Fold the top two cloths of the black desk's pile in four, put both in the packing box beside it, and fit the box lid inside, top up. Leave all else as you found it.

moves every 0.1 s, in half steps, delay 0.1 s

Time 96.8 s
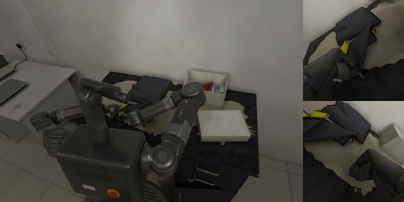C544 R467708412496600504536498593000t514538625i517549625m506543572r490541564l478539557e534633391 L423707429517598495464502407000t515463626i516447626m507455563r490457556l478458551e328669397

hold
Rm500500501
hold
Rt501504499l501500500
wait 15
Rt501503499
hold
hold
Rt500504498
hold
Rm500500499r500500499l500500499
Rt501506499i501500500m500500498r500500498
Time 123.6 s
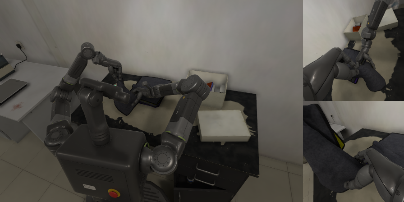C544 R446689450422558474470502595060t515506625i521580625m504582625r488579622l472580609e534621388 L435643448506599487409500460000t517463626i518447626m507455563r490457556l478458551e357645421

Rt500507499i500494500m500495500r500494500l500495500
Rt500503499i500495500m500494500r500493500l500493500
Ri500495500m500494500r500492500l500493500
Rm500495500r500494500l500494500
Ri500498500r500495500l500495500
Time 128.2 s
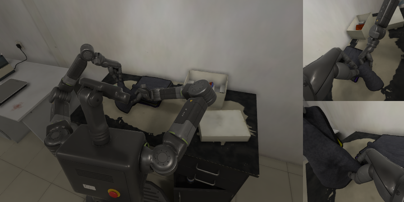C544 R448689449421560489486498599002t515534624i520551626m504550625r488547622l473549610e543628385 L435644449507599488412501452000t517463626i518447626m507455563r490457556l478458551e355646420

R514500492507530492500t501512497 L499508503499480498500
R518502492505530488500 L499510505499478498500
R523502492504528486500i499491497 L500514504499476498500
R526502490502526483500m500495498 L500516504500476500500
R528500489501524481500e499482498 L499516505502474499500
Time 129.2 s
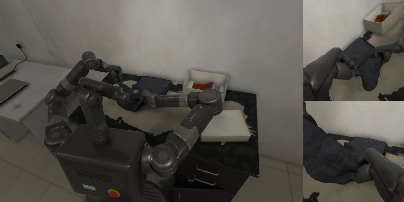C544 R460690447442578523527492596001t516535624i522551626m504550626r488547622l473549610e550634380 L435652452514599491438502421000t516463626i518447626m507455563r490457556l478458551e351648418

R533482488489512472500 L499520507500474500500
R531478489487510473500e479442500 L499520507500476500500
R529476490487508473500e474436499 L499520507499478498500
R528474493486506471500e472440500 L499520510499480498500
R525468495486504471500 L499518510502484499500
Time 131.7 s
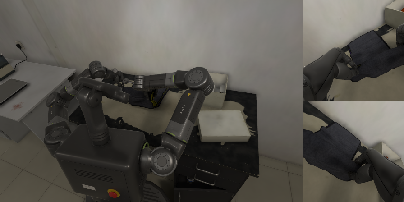C544 R476677443496600503537499593001t515535624i522551626m504550626r488547622l473549610e536606380 L435665459517598495464502407000t516463626i518447626m507455563r490457556l478458551e350653417

hold
hold
hold
hold
R502504499 L500506500
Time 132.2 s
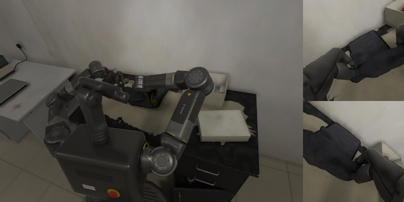C544 R476677443496600503537499593001t515535624i522551626m504550626r488547622l473549610e536606380 L435665459517598495464502407000t516463626i518447626m507455563r490457556l478458551e350653417

R503512501502500499500 L501516502
R503528501e495508507 L501532502
R503538501503500498500 L500542500
R499544494506500499500 L496550489
R496538484508500498500 L492548477502500499500
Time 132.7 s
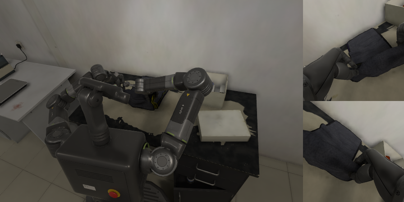C544 R477683444497600504537497593001t515535624i522551626m504550626r488547622l473549610e535608382 L435672459517598495464502407000t516463626i518447626m507455563r490457556l478458551e349656417

R490536471510500497500 L488548463
R489532465511500496500 L483550454502498499500e462520473
R486532464511500496500 L481548451
R486530464511500496500 L481550451502500499500
R488532463511500496500e476512518 L483548450
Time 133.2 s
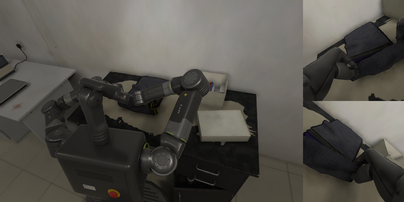C544 R474692437500599513536488592001t515535624i522551626m504551626r488547622l473549610e533611385 L431684450518598497465503406000t516463626i518447626m507455563r490457556l478458551e342662411

R488530463511502496500 L483548450502500499500
R488530463511502496500 L482548448
R486532464510500497500 L481550451503500501500
R488532463510500494500e478538526 L483550450
R488532463510500494500e484554528 L483548450502500499500
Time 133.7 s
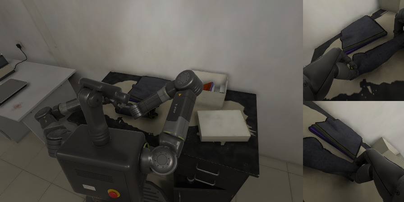C544 R471700429503598522536479591001t515535624i522551626m504551626r488547622l473549610e527615389 L427696439518598499465505407000t516463626i518447626m507455563r490457556l478458551e333667403

R489530465511502496500e485564527 L484546452
R489526469510502497500e490564522 L484542456502500499500
R490520474508500498500e489550518 L487534466
R495514482e487528510 L492522474
R500506491e490510503 L498510488
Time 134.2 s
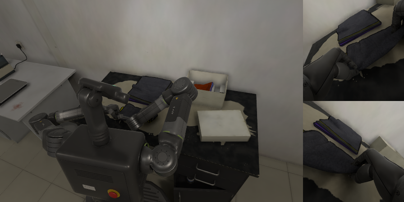C544 R469706422506595529536470588001t516535624i522551626m504551626r488547622l473549610e524628395 L423707429519598500465507407000t516463626i518447626m507455563r490457556l478458551e327669395

R500500496502500499500
R501500497 L501498497
hold
hold
hold
R500496496t501512497i498491497m501495498l499501500 L501498497i501516494
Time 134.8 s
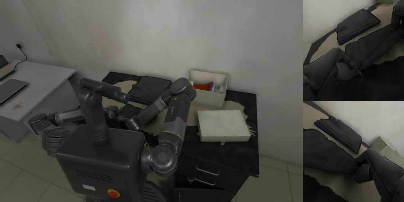C544 R468707422507595530536469588001t516535624i522551626m504551626r488547622l473549610e523630396 L423708428519598500465506407000t516463626i518447626m507455563r490457556l478458551e326670394

R501496493t500499500i499504501m500508501r499511503l496512502 Lt500491497i500507497m500501502r500501502l500501501
R499496489t499477502i500529503m500525502r498531504l495529502 L500496496t500506499i499492500m500500506r500501504l500501503
R497498486t500461500i500545500m500543500r497548500l499542498 L499494494t501516499i499481500m500501510r500503507l501503506
R495496482t500463499i499539498r501536498l502535495 L499494494t500519499i498479499r500502508l501502507
R495496482i499523496m500521498l503520495 L499492494t500514499i499485499
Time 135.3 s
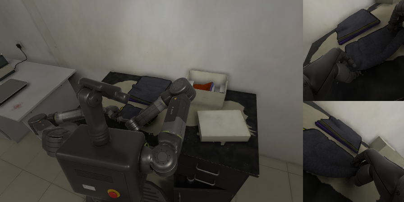C544 R468707420507595530536469588059t515509626i522585629m504582628r485584625l468583611e522630396 L422707427519598500465506407010t515471625i516435626m507456571r490459561l478461555e326670394

R495492482497500502500t500489499m500511498r502510497l503510496 L499486494i500495499m500500502
R495486482491500505500t500496499l501507497 L499476494t500501500l500500501
R496476484487498505500t500499500m500504499 L502466499501500502500r500500501
R497468486483496507500t500501500i500501500 L507460508500500504500
R501464493481492506500 L516464528499500507500
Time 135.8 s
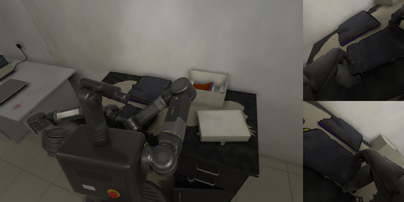C544 R466704416504597524536476590090t515493624i521599625m504599626r487600621l472599605e523629395 L422703427518598500465506407024t515480624i515426625m507456574r490460566l478461559e326668394

R502462499481488506500e543460471 L523474549499500510500
R507464508482480505500e551464464 L530486561498502513500
R511472512487474505500 L532494565498502513500
R518484520490466506500 L533502566498500513500e556500546
R523494524491462505500 L535506565500500509500
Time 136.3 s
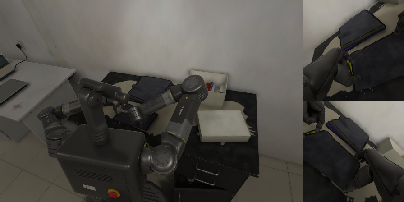C544 R467697417497599510522491597091t515494624i521600625m504599625r487600621l472599605e534621388 L427699439510599498464501407024t515480624i515426625m507456574r490460566l478461559e336668404

R526500529493458504500 L534512564500500509500
R526502529495458503500 L533514562500500509500
R526502529495458503500e547504457 L532512560503500510500
R525502527495462503500 L530510557502500508500
R519500521497470502500 L523508544501500506500
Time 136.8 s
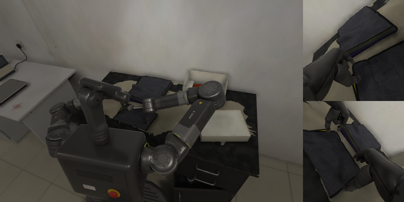C544 R473697424493600502489497599091t515494624i521600625m504599625r487600621l472599605e550622377 L435702455502600498463498407024t515480624i515426625m507456574r490460566l478461559e348669413

R511502512497480502500 L514506529
R505498504498490501500 L507502512
R501498502
hold
hold
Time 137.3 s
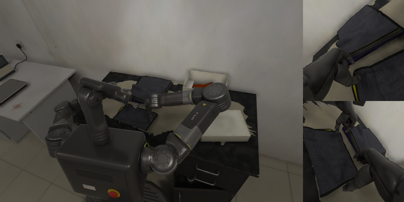C544 R475698426491600499476499597091t515494624i521600625m504599625r487600621l472599605e553622373 L438703461500600498463498407024t515480624i515426625m507456574r490460566l478461559e354669416

L500498500
Rm500499500
Rt500499500i498502500m500486498r500492501l501499500
Rt500497499i496504499m501459483r500470494l502480505
Rt500495499i495505499m502449461r502444469l506451495
Rt500495499i496504499m502462455r503451451l507442469
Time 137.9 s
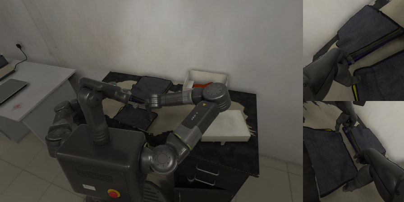C544 R475698426491600499477499597084t515493624i519602625m504582622r487589621l473594607e553622374 L438703461500600498464498407024t515480624i515426625m507456574r490460566l478461559e354669416

Rm502484467r503473456l505462452
Rr501494476l501487462
Rm500499494l500501482
Rr500500498l501500496
Rr500500498l501500498e503512501
